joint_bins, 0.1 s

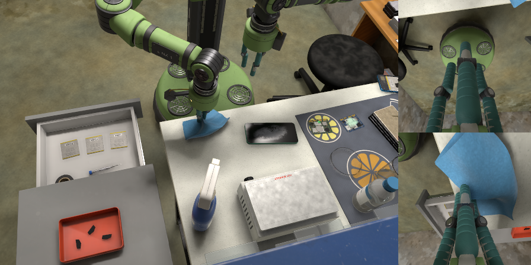R joints 90 40 -94 89 90 -87 -62, 519 -195 273, -2 -1 -100, 93 36 -2, 5. L joints 98 7 -82 83 97 -101 98, 457 -35 397, 0 2 -100, 36 -93 -1, 32. Torso joints 561. Camera 1010 -369 1051, -48 17 -86, 25 97 5

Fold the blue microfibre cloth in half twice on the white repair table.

129 129 127 129 128 128 129 37 128 128 128 128 128 128 128 81 128
